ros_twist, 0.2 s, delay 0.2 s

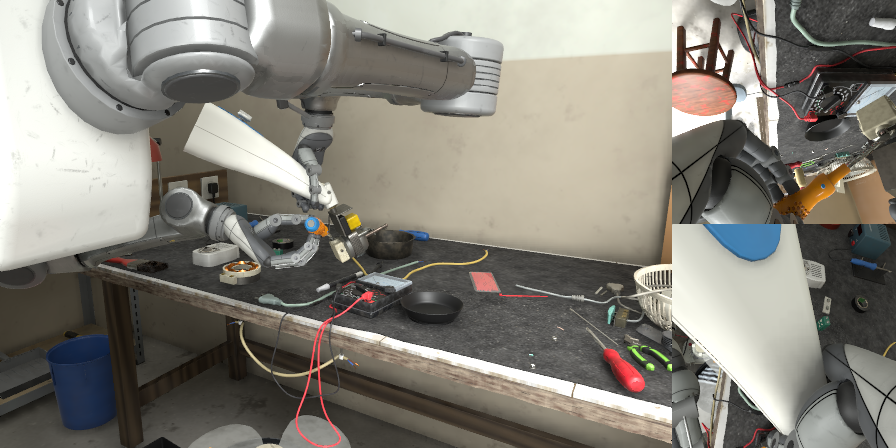R 570 -16 215, -28 -41 -87, 42 76 -49, 10, tips 17 38 132, 25 68 134, 7 61 131, -11 75 130. L 497 -63 178, 53 -78 33, 10 44 89, 18, tips 15 -31 134, 26 -64 135, 6 -67 134, -11 -64 130. Camera -220 -582 389, 82 53 -22, 54 -84 -1

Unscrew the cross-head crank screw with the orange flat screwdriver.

right_twist: {linear: {x: 0.001, y: -0.002, z: 0.000}, angular: {x: 0.00, y: 0.00, z: 0.00}}
right_gripper: {position: 0.000}
right_thumb: {thumb_x: 0.000, thumb_y: 0.000, thumb_z: 0.000}
right_index: {index_x: 0.000, index_y: 0.000, index_z: 0.000}
right_middle: {middle_x: 0.000, middle_y: 0.000, middle_z: 0.000}
right_ring: {ring_x: 0.000, ring_y: 0.000, ring_z: 0.000}
left_twist: {linear: {x: 0.035, y: -0.046, z: 0.023}, angular: {x: -0.15, y: 0.14, z: 0.54}}
left_gripper: {position: 0.004}
left_thumb: {thumb_x: -0.001, thumb_y: -0.005, thumb_z: 0.000}
left_index: {index_x: 0.000, index_y: 0.000, index_z: 0.000}
left_middle: {middle_x: 0.000, middle_y: 0.000, middle_z: 0.000}
left_ring: {ring_x: 0.000, ring_y: 0.000, ring_z: 0.000}
